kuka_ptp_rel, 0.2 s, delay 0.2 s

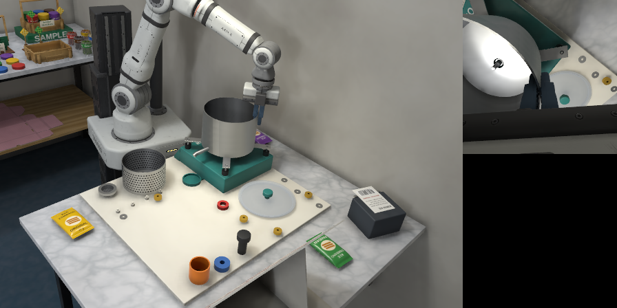R joints -35 15 98 0 68 72, 463 283 206, -1 0 -100, 60 80 -1, 4. Torso joints 392. Base. Camera 1457 -464 872, -70 46 -55, 50 86 9

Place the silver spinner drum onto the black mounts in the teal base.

PTP_REL {A1 0.06, A2 0.04, A3 0.03, A4 0.00, A5 -0.06, A6 -0.07}
GRIP(0.0)
